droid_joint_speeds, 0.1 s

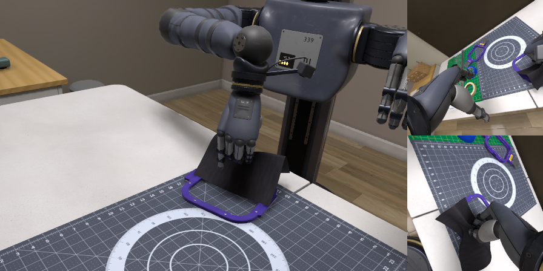R joints 94 4 -88 72 -99 82 -131, 555 78 746, -34 -12 -93, 88 32 -36, 0, tips 14 36 125, 21 48 125, 4 47 126, -12 47 121, -28 90 109. L joints 89 61 -53 108 74 -97 40, 525 307 911, 0 0 -100, -100 0 0, 96, tips 15 12 123, 21 -106 124, 4 -106 125, -13 -107 122, -28 -104 102. Torso joints 423. Camera 1140 343 1103, -76 -48 -44, -56 83 6

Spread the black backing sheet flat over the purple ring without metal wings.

[0.02, -0.01, 0.01, 0.05, 0.09, 0.11, 0.06, 1.00, 0.000, 0.000, 0.000, 0.000, 0.000, 0.000, 0.000, 0.000, 0.000, 0.000, 0.000, 0.000, 0.000, 0.000, 0.000, 0.00, 0.01, 0.00, 0.00, 0.00, 0.00, 0.00, 0.00, 0.000, 0.000, 0.000, 0.000, 0.000, 0.000, 0.000, 0.000, 0.000, 0.000, 0.000, 0.000, 0.000, 0.000, 0.000, 0.000]
